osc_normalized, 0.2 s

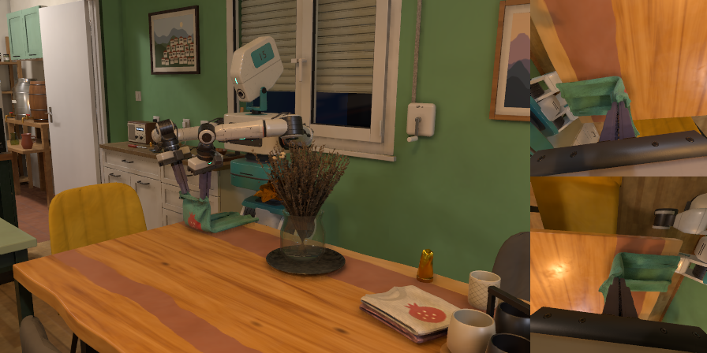R 486 -1 910, -10 30 -95, -98 10 14, 3. L 499 127 910, -16 -27 -95, 98 -10 -14, 3. Base. Camera 1660 1464 1342, -73 -65 -20, -66 75 0

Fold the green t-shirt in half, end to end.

[0.000, 0.000, 0.000, 0.000, 0.000, 0.000, 0.93, 0.000, 0.000, 0.000, 0.000, 0.000, 0.000, 0.92, -0.026, 0.000, 0.000]
